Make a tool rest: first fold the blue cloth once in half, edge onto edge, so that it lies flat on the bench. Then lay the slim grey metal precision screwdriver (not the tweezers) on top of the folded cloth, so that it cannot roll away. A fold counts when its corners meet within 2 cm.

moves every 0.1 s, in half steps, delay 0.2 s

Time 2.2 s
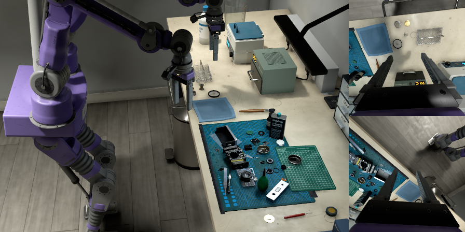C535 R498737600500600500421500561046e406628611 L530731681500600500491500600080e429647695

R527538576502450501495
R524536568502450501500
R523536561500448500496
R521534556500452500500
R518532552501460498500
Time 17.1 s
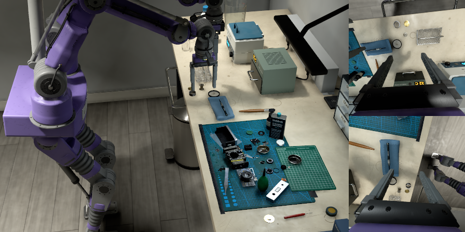C535 R514742639500600500401500485073e423636620 L530731681500600500491500600080e430647695

R458474492
R477486496
hold
R500500500
hold
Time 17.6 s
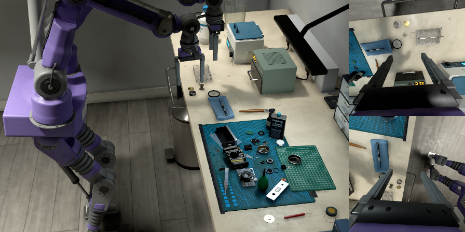C535 R505737637500600500401500485080e413631618 L530731681500600500491500600080e430647695

hold
hold
hold
hold
hold
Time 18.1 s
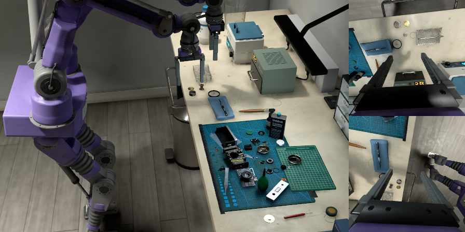C535 R505737637500600500401500485080e413631618 L530731681500600500491500600080e429647695

hold
hold
hold
hold
hold
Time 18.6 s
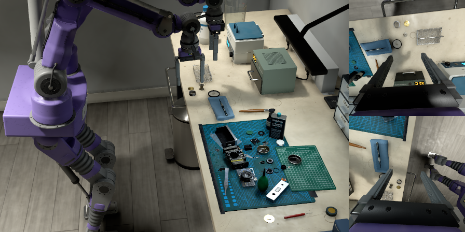C535 R505737637500600500401500485080e413631618 L530731681500600500491500600080e429647695

done
